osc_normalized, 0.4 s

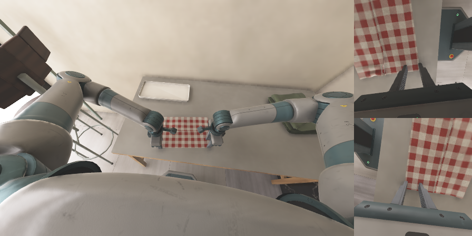R 398 -143 16, 0 0 -100, 99 14 0, 38. L 351 142 16, -1 1 -100, -99 -14 1, 39. Base. Head 8 58. Camera 123 10 697, 52 7 -85, 14 -99 0

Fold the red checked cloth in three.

[-0.001, -0.002, -0.025, 0.000, 0.000, 0.000, 0.40, -0.002, -0.001, -0.025, 0.000, 0.000, 0.000, 0.39, 0.000, 0.000, 0.000, 0.000, 0.000]
